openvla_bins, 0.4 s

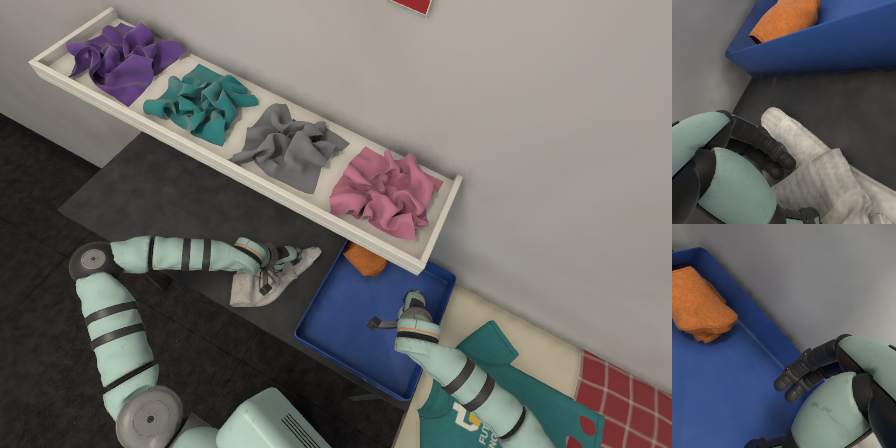R 159 205 847, -12 45 89, 46 -77 45, 43, tips 12 11 105, 17 67 105, 3 67 105. L -136 116 1004, -11 44 89, -82 47 -34, 35, tips 13 -17 104, 18 -63 105, 3 -65 105. Base. Camera 1776, 12 -45 -89

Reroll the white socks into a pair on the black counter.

128 128 128 128 128 128 136 128 128 128 128 128 128 128 128 128 128 128 128 128 128 128 71 129 120 127 128 135 127 128 132 128 128 128 128
